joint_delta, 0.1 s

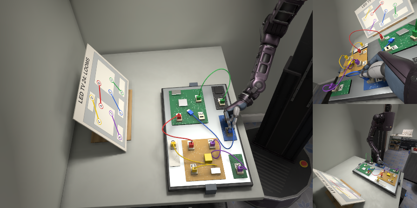R joints -25 12 -9 86 84 21 22, 362 -206 101, 84 42 -34, 37 -90 -21, 0, tips 13 34 106, 14 46 106, 5 38 53, -9 36 47, -18 35 43. Torso joints 924. Base. Camera 1019 -71 1040, -50 -38 -78, -55 83 -6

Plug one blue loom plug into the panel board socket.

R505504494490491504515500t502523491i504477490m500500500r500500500l501499501 B500500500
